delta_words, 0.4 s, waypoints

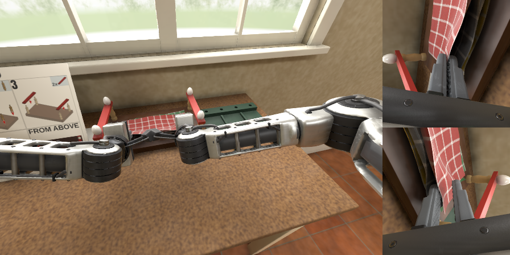R -33 342 381, -18 50 85, -10 -86 49, 18. L -204 342 342, -18 50 85, 11 87 -49, 2. Base. Head 2 42. Camera 407, 0 67 74, 100 0 0

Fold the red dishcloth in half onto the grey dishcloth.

R right 2 up 11 near 15 tipnear 3 open 1 L right 3 up 12 near 14 tipnear 3 tipright 1 open 16 B500500500
